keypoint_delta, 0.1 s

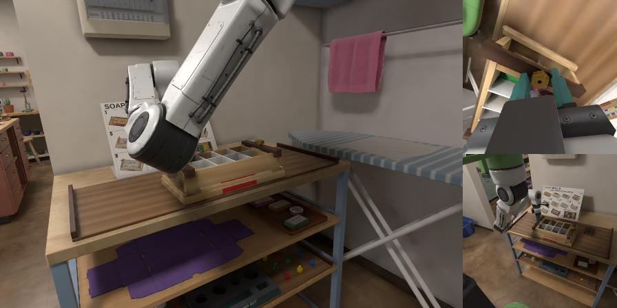R -169 199 753, 0 100 0, -94 0 34, 38. Base. Camera 1162, -1 26 97, 100 5 0

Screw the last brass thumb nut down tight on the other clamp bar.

R501499500480501511519501487 B500500500
